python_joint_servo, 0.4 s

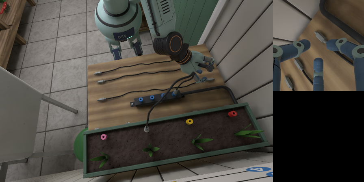R joints -11 30 101 77 38 38, 537 262 844, 26 68 -69, 7 -72 -69, 31, tips 0 -24 146, 20 12 146, -21 12 146. Torso joints 161. Base. Camera 747 -68 1353, -40 4 -92, 28 96 -8
arm.servo_j([-0.184, 0.521, 1.763, 1.343, 0.655, 0.664])
arm.gripper.move(0.031)
arm.move_thumb(0.000, -0.024, 0.146)
arm.move_index(0.020, 0.012, 0.146)
arm.move_middle(-0.021, 0.012, 0.146)
torso.move(0.161)
base.move(0.000, 0.000, 0.000)

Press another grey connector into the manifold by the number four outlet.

arm.servo_j([-0.231, 0.615, 1.663, 1.307, 0.639, 0.823])
arm.gripper.move(0.032)
arm.move_thumb(0.000, -0.024, 0.147)
arm.move_index(0.021, 0.012, 0.147)
arm.move_middle(-0.021, 0.012, 0.147)
